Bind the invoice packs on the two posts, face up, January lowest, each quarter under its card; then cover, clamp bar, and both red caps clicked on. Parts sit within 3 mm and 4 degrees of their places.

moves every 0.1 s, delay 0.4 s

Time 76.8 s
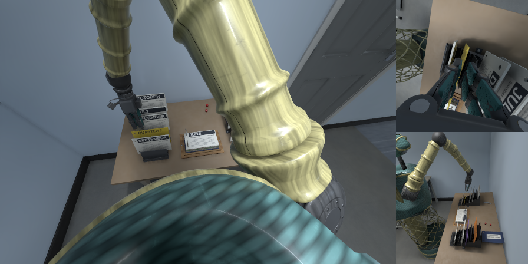C554 R424634359504597476485524596013e478481329 E470554

R500509498
R501517496
R501518496
R500514497
R500508497
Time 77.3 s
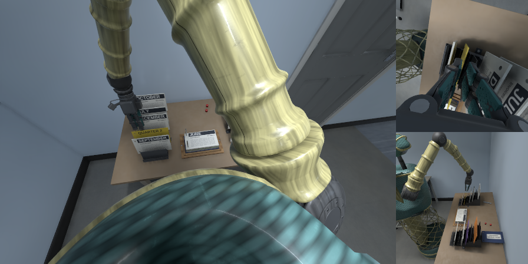C554 R424634359504597476485524596013e478481329 E470554

hold
hold
R501500500500500500487
hold
hold
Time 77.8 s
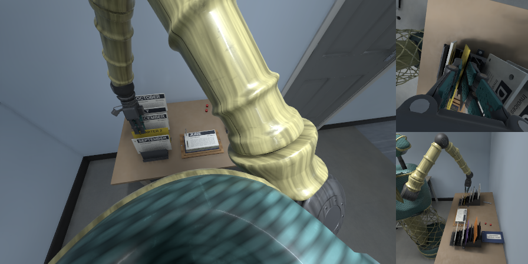C554 R424642357504597476485525596013e475486332 E470554

hold
hold
hold
R500486504
R501471507
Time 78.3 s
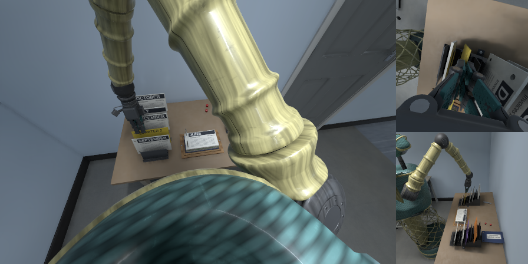C554 R424642357504597476485525596002e475486332 E470554

R506460511
R512455513e522475486
R518455514498500499500
R523459513496500499500
R533471511490500498500
R542484509485500497500
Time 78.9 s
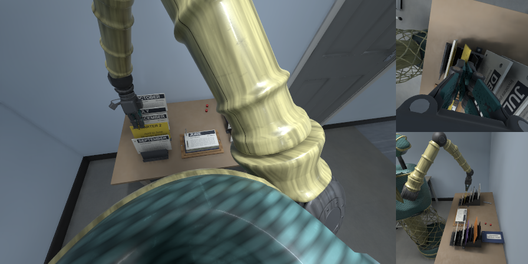C554 R425632360504597476485524596002e481480329 E470554

R546494508482500497500
R546497507482500497500e532512533
R546497506482500496500
R545496505482500496500
R545497506482500497500
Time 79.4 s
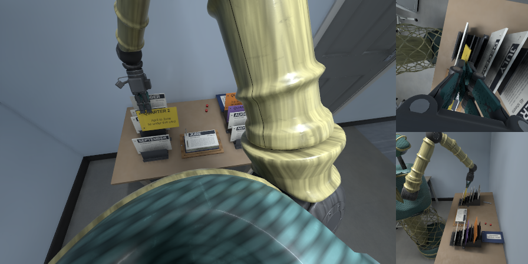C554 R441613367505593463486537592002e499472333 E470554

R544499506482500497500
R539504505482499496500e517523528
R532509504482499496500e510526528
R525515503484500497500e506530529
R520521502485500497500
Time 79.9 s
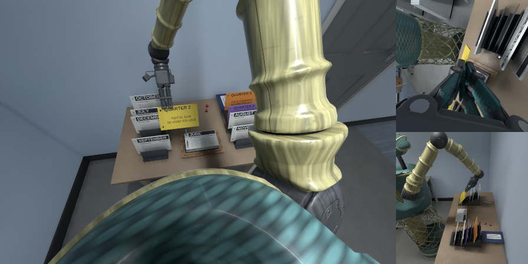C554 R466611370509576435488565575002e518478349 E470554

R514525501485500497500
R510529500486500498500
R507531500487500498500
R506530500487500498500
R506530500487500498500
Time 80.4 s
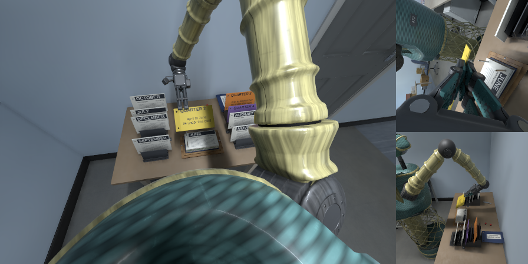C554 R482617372513551415492586551002e524493364 E470554

R506531500487500498500
R506531500487500498500e491546517
R506530500488500498500
R504525500490500498500
R503519500492500498500
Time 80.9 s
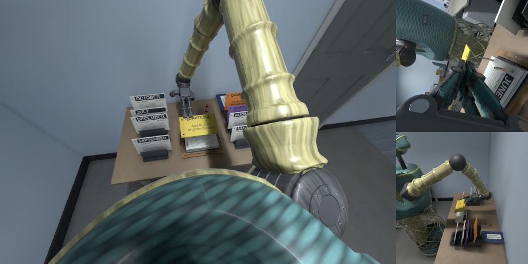C554 R487633372514527405496596527002e522516378 E470554

R502511499
R501503499499500500500
R500499499
hold
hold
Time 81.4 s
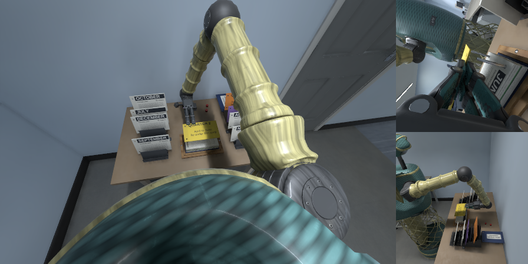C554 R490648373515506401500600506002e518538386 E470554

hold
R499502500
R499505499499501499500
R500510499
R501514500
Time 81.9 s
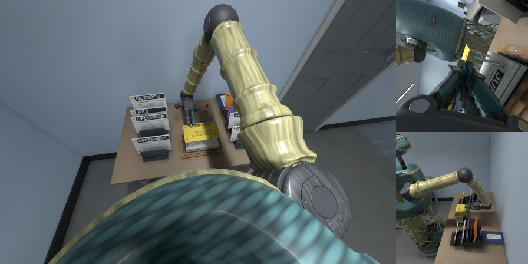C554 R490649372515505401499600505002e519540386 E470554

R500519500501500500500
R499522499
R499522499502500500500
R500518500
R500510499
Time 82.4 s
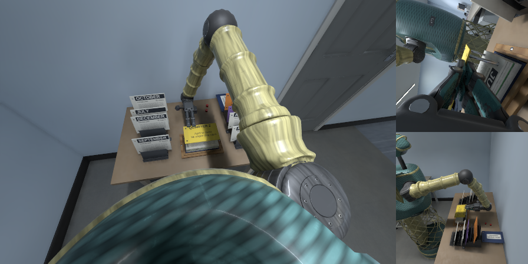C554 R490653373514504401500600504002e518544387 E470554

R500502499
hold
hold
R500500500500500500510
R500500500500500500507
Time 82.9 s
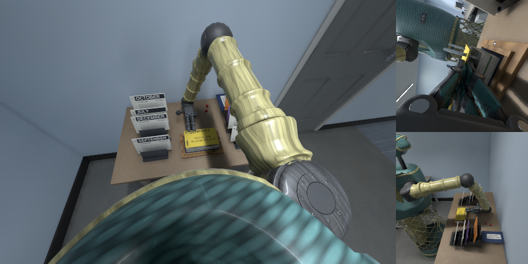C554 R490663372514506401500600506002e516552388 E470554

hold
hold
R501499501e497501500
R507499510e501500500
R512496519501500500500
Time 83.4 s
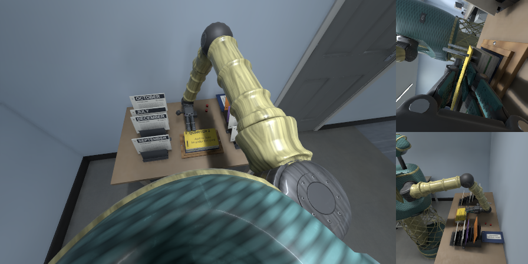C554 R490663372514506401500600506012e516551388 E470554

R509483519505500501500
R502469514510500502500
R494457508514500502500
R489452504515499502500
R486451503516499503500e502436477
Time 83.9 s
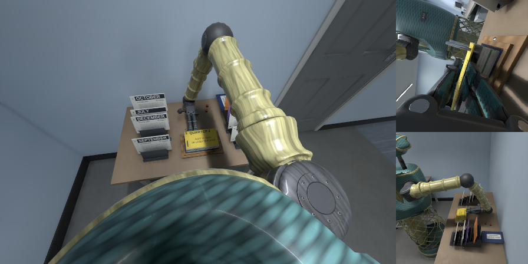C554 R493662377514507401500600507013e518552389 E470554

R484453503517500503500
R479456503517500502500
R475459503517500502500
R470466503518499503500
R466471503518499503500
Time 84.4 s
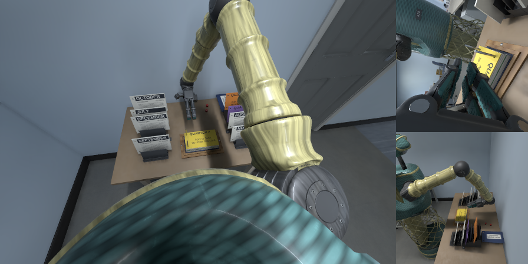C554 R490640382514532406495595532013e522522381 E470554

R462476503517500503500
R457481503517500503500e478472472
R453488503517500503500e472477472
R449493502517500503500
R448496503517500503500
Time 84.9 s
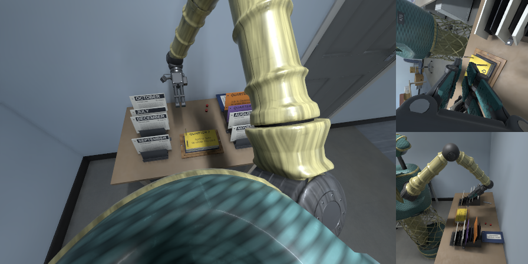C554 R477621384512559420491581559013e520495365 E470554

R449499503517500503500
R449500502516500503500
R449501502516500503500
R451506501516500503500
R457513499514501503500
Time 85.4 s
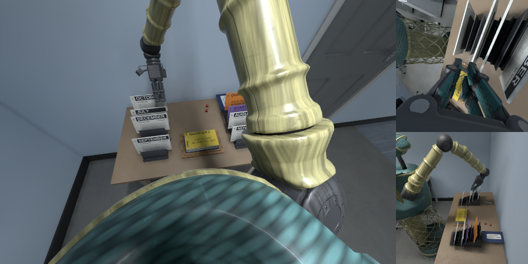C554 R449613386509584446487554583013e505484351 E470554

R473518497509501502500e474505487
R489520496504500501500e484506495
R498513498
hold
R500500500
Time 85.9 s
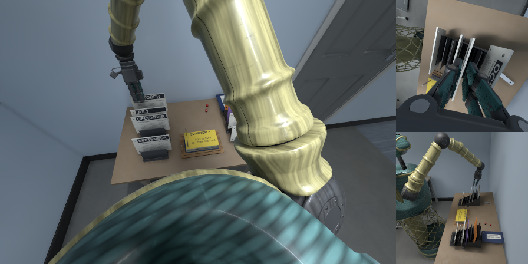C554 R423616387505596472485528595013e487483339 E470554

R500500499
hold
hold
R501509498
R501517495
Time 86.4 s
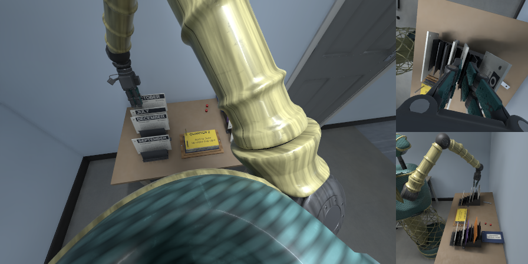C554 R419621386504597476485525596013e482485338 E470554

R501519495
R500515496
R500508497
hold
hold
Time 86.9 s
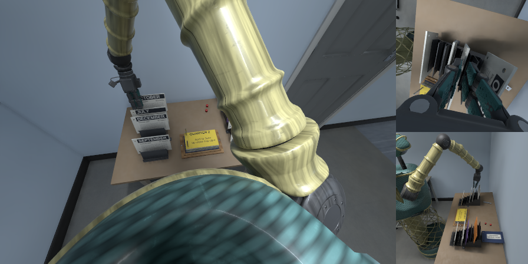C554 R420625385504597476485525596013e481487339 E470554

R500499500500500500487
hold
hold
hold
hold
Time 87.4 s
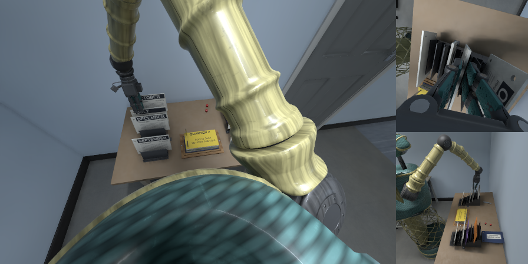C554 R420629383504597476485525596013e480488340 E470554

hold
R501486504
R502472508
R506460511
R512456512e517479489
R518455512499500500500
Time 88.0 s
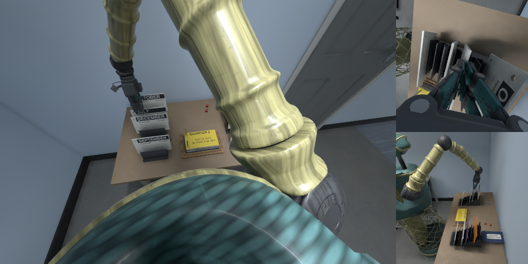C554 R420629383504597475485525596004e481488340 E470554

R525460510496500499500
R535475504490500498500
R544491498484500497500
R548501495482500497500
R548504494481500497500
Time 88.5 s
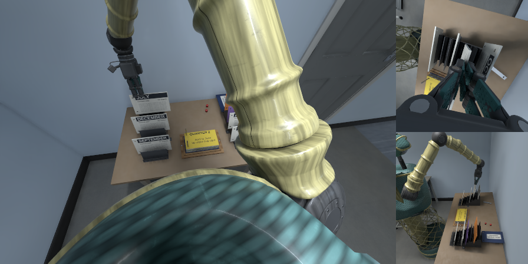C554 R426607390503597475485526596004e490479336 E470554

R547504493481499496500e526513525
R547505493482499496500e524513522
R546505492482500496500e525514523
R546506492482500497500e524516523
R541510493482500497500
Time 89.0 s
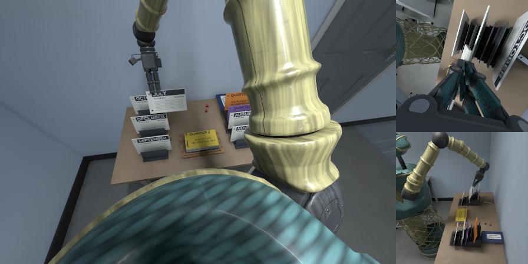C554 R451603388507585448487553584004e508479346 E470554

R534515492483500497500
R526521492484500497500
R521526491484500497500
R515530491485500497500
R511532491486500497500
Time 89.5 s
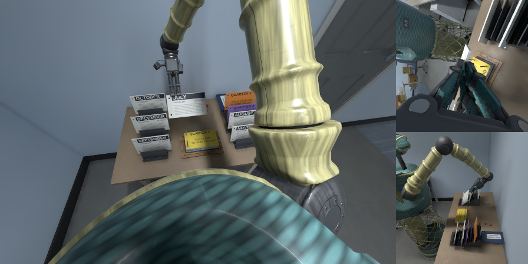C554 R474607384511563423490577563004e521486358 E470554

R508533491487500498500
R508534490487500498500e492539521
R508534490487500498500
R507534491487500498500
R507534491487500498500
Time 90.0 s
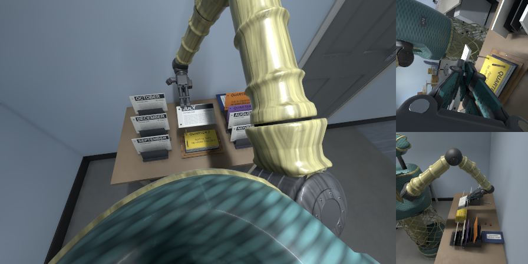C554 R484622379514539409495592538004e524504372 E470554

R507533491488500498500
R506528492490500498500
R505521494492500498500
R503511496
hold
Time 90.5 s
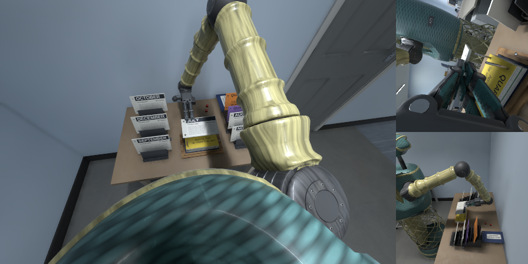C554 R488641375515514402498599514004e520527383 E470554

hold
hold
hold
R499502500
R499505500
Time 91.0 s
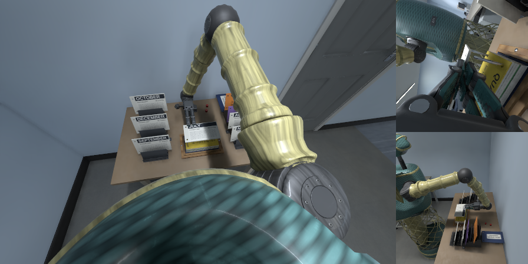C554 R490649373515505401500600505004e519540386 E470554

R499509499
R499513499e494513502
R500519500e493516502
R500522500e495517502
R500520499501500500500e495516502
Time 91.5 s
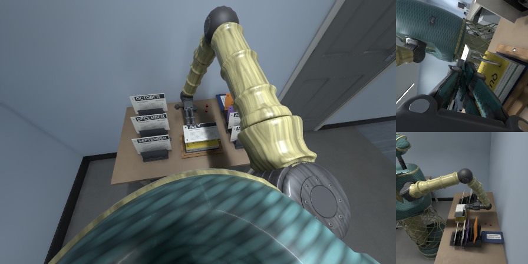C554 R490651373515505401500600505004e519541387 E470554

R500516499
R500509499501500500500
hold
hold
R500500500500501500510
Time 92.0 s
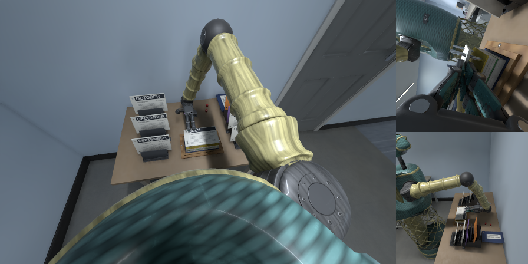C554 R490661372515506401500600506004e516549388 E470554

R499500500500500500507
R500500500500500500500
hold
R501499501
R507498510
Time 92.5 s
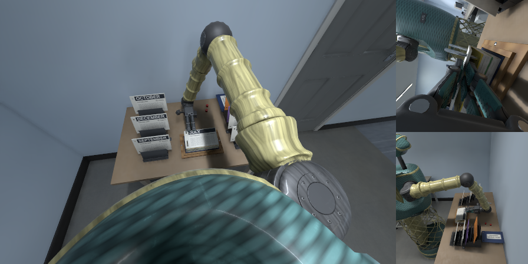C554 R490663373514506401500600506016e516551388 E470554

R514497519501500500500
R520489519506500501500
R523479514511500502500
R523471507515500503500
R521468503518499503500
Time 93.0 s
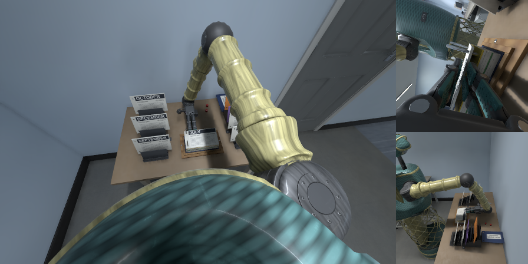C554 R492662376514507401500600507013e517551388 E470554

R520467502519499502500e520437481
R521467502518499502500e520439477
R522468503518499503500e523442475
R523470503518500503500
R524473503518500503500
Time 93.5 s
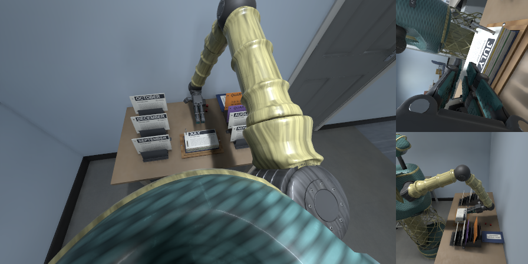C554 R504649381513532406495595531013e529530385 E470554

R526476503518499502500
R528479504518499502500
R531482504518499502500
R534486504518500503500
R535489505518500503500
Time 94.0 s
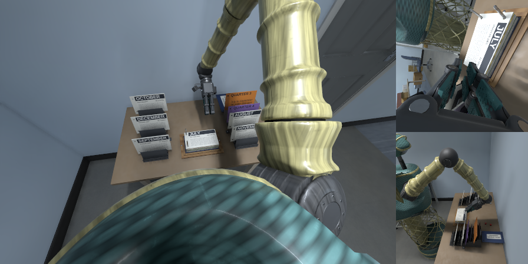C554 R517633383511562422491578561013e542500371 E470554

R537492506518499502500e523472468
R539495506518499502500e522476469
R540500505518500502500
R540504505517500502500
R530510502513499501500
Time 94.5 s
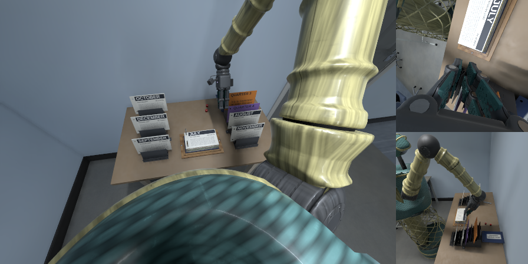C554 R535626385507585448487552584013e559480354 E470554

R517515499508499500500
R506510500
R501503500
hold
hold
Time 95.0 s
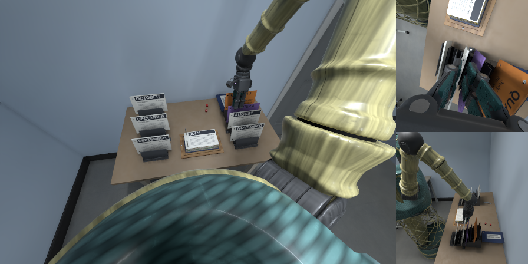C554 R554627388503596473485527595013e571471340 E470554

hold
hold
hold
R499500499
hold
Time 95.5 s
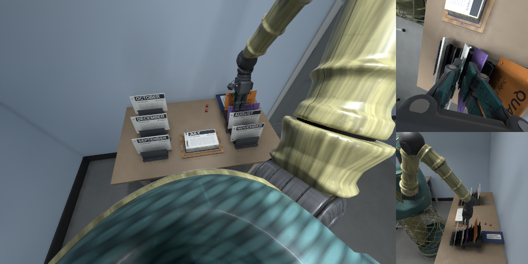C554 R556630388504597476485524596013e572471341 E470554

hold
hold
R500508498
R501517496
R501519496
R500515497
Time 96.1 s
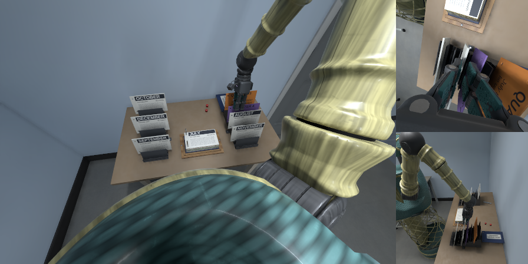C554 R555630387504597476485524596013e572471341 E470554

R500507497
hold
hold
R500500500500500500487
hold
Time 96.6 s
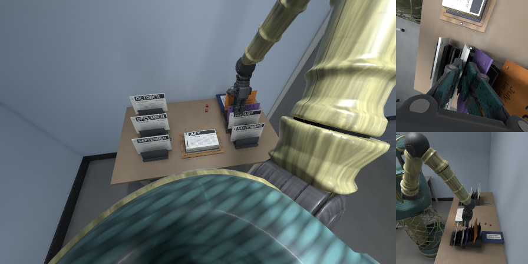C554 R556637386504597476485525596013e570475345 E470554

hold
hold
hold
hold
R497485504
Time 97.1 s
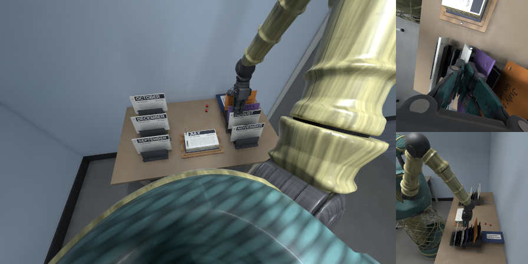C554 R556638386504597476485525596005e571475346 E470554

R495468507
R491456509
R486450509
R480450508498499500500
R475457505494500499500
R470476499488500498500
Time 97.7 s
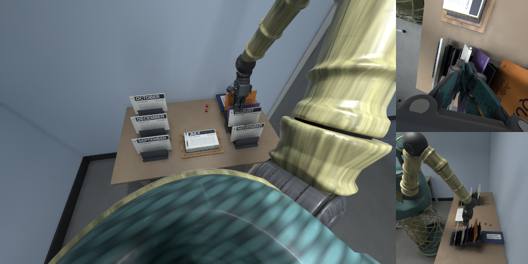C554 R555631387504597475486525596005e571472342 E470554

R465496492483500497500
R463507489480500497500
R464509488480500497500
R465509487481501497500
R464509486481501497500
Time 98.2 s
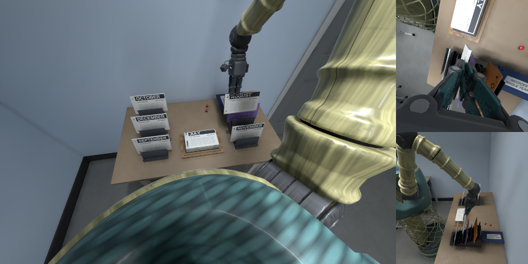C554 R544609391505595468485533593004e567465334 E470554

R464510487480500498500e470528532
R465511488480500498500e470531531
R467513488481501497500e473533531
R470516488482501497500e474535530
R474520490483501497500
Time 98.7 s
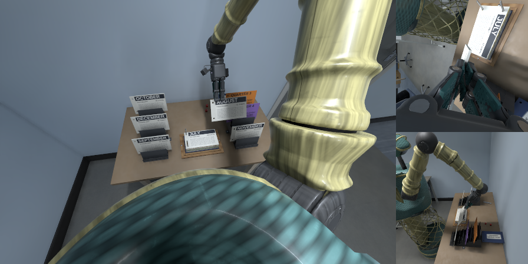C554 R524613384511577437489564576004e552476351 E470554

R477524492484501498500
R479528493485500498500
R481529493485500498500
R482530493486501498500
R483530493486501497500
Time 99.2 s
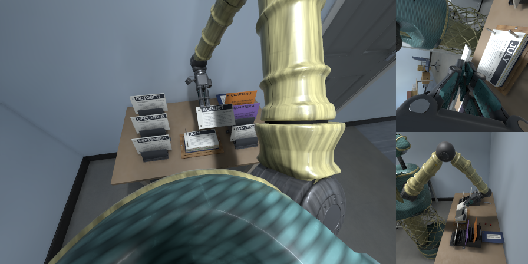C554 R507621378514550415493587550004e536494367 E470554

R483530494486500497500
R483530494487500498500
R485525495489501498500
R489519495491501499500e485533507
R494511497e490518503
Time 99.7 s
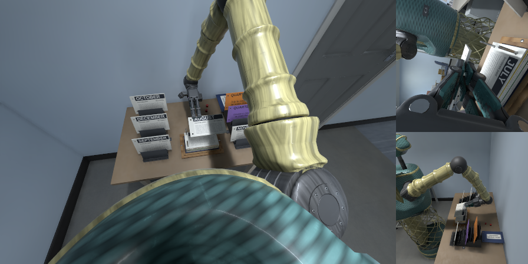C554 R497637375515524404497597524004e525520380 E470554

R498503498499500499500e497506501
hold
R500499500500500500500
R500500500
R500502500
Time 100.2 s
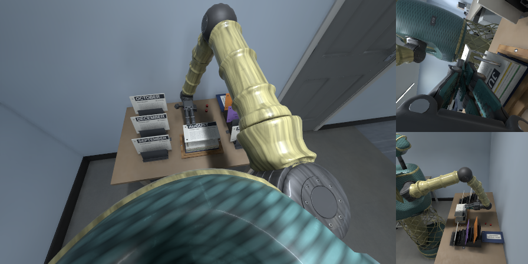C554 R490649372515505401499600505004e517540386 E470554

R500504499
R500508499
R500513500
R500517500
R500519499501501500500
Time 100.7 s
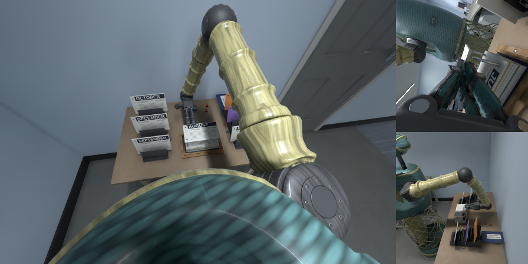C554 R490649373515505401500600505004e517540386 E470554

R500517499
R500514499501500500500
R499508500
hold
hold
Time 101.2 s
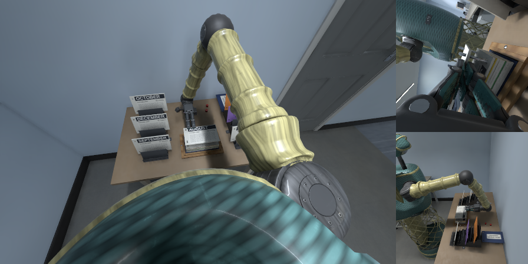C554 R490656372515505401500600505004e516546387 E470554

hold
hold
R500500499500500500510
R500500499500500500507
hold
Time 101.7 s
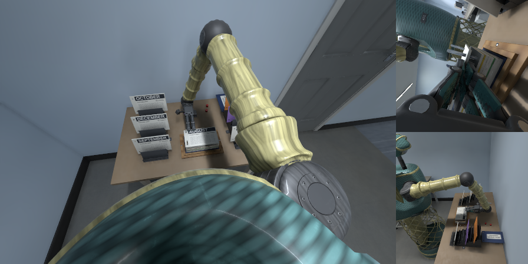C554 R490661373515507401500600507004e515550388 E470554

hold
R501499502
R507499510
R513497518501500500500e506499501
R509486516506500501500e507481498
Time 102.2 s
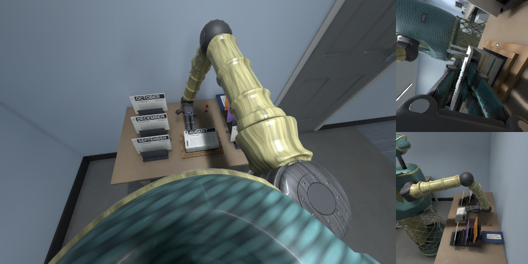C554 R490661372515507401500600507013e515550388 E470554

R502475508511500502500e507460493
R494466499515499503500
R489463494517499503500
R485464492517500502500
R483467491517500502500
